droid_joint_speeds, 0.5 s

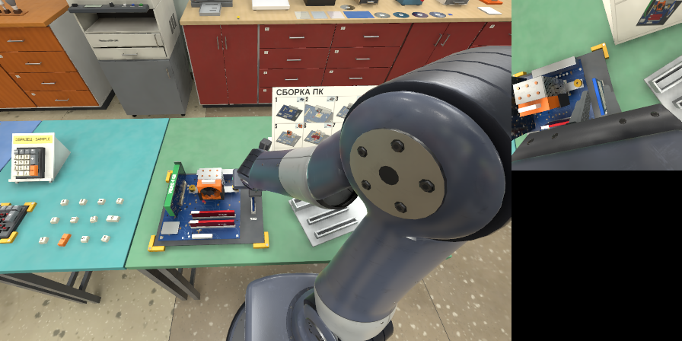R joints -31 15 120 -30 21 55, 405 161 125, 46 6 -89, 4 -100 -5, 27. Torso joints 510. Base. Head 0 52. Camera 16 154 688, 62 0 -79, 0 -100 0

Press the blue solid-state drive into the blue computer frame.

[-0.08, -0.37, -0.25, 0.18, 0.63, -0.22, 0.36, 0.000, 0.000, 0.000, 0.000, 0.00, 0.00]
